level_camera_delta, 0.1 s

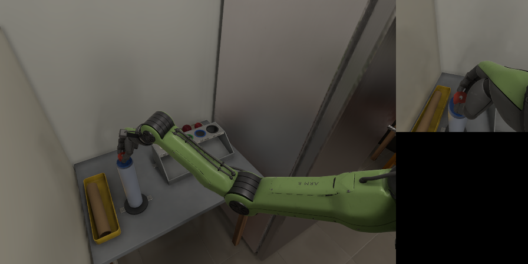R -234 525 503, -43 89 -18, -40 -1 92, 23, tips 15 27 124, 22 66 125, 4 66 124, -10 43 56. Base. Camera 813, 1 64 77, 100 -2 0

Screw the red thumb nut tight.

R502500501496507508485t515538482i498478491m501481492r500500501 B500500500
